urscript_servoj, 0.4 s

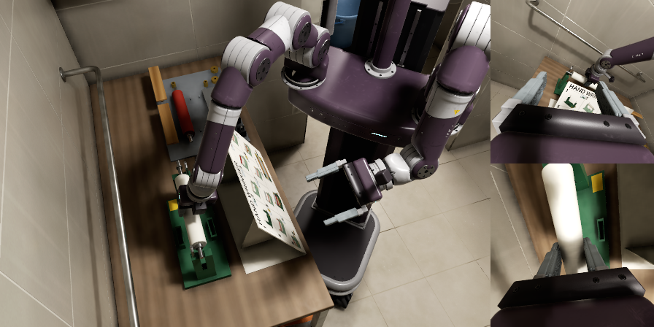R joints 7 43 32 74 141 -32 163, 508 -322 177, 4 -34 -94, -67 69 -27, 43. L joints -3 -1 50 116 -50 -61 -147, 447 16 391, 63 -71 -32, -63 -70 34, 94. Torso joints 856. Base. Camera 942 119 1170, -52 -31 -80, -47 88 -3
servoj([0.1301, 0.7553, 0.5532, 1.2901, 2.4664, -0.5576, 2.8469]) # right
rq_move(137) # right
servoj([-0.0565, -0.0096, 0.8647, 2.0224, -0.8796, -1.0665, -2.5642]) # left
rq_move(0) # left
set_torso([0.856])
set_base([0.000, 0.000, 0.0000])

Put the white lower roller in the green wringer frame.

servoj([0.1285, 0.7931, 0.5681, 1.2612, 2.4383, -0.5407, 2.8800]) # right
rq_move(167) # right
servoj([-0.0559, -0.0098, 0.8653, 2.0229, -0.8797, -1.0674, -2.5649]) # left
set_base([0.000, 0.000, -0.0001])
